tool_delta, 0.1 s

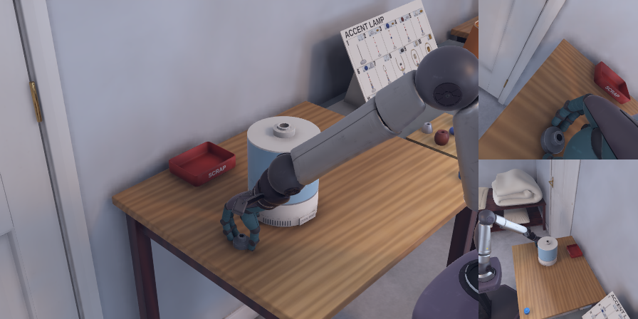R -13 852 1085, 0 100 0, -69 0 72, 40, tips 15 19 124, 24 75 126, 6 74 125, -10 41 62, -21 39 56. Base. Camera 867, -1 52 86, 100 2 0

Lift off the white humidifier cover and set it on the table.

R500500500500500500499t500500500i500500500m501500500r500500503l500500503
